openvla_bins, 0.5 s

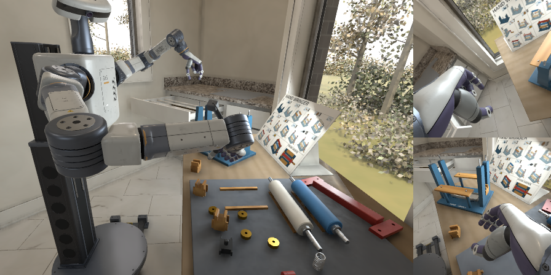R 33 55 713, -51 53 68, 68 -24 70, 42, tips 15 19 124, 21 75 125, 4 76 125, -13 76 122, -28 78 109. L -68 -335 1200, -4 94 34, -96 5 -27, 25, tips 15 -19 124, 15 -75 125, 6 -43 74, -10 -41 66, -22 -39 60. Base. Camera 1258, 4 -94 -35

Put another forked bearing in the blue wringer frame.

110 163 103 130 62 102 110 128 128 128 128 128 128 128 128 128 128 128 128 128 128 128 128 128 128 128 128 128 67 128 128 128 128 128 128 128 128 128 128 128 128 128 128 128 128 128 128
